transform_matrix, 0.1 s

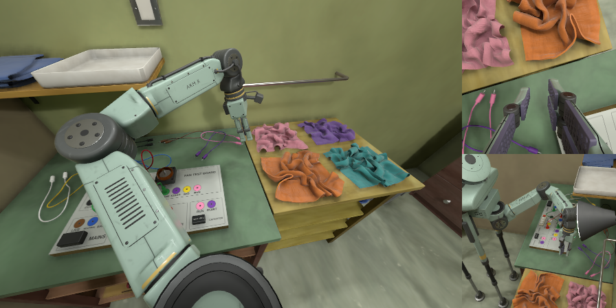R 700 -159 166, -9 -27 -96, -96 29 0, 26. Base. Camera 237 -15 513, 72 -13 -69, -18 -98 0
matrix: -0.280 -0.956 -0.088 0.700 -0.916 0.294 -0.274 -0.159 0.288 0.004 -0.958 0.166; gripper: 0.026
base: 0.000 0.000 0.000

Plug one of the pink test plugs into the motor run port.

matrix: -0.566 -0.811 -0.149 0.714 -0.783 0.586 -0.209 -0.166 0.257 -0.002 -0.966 0.156
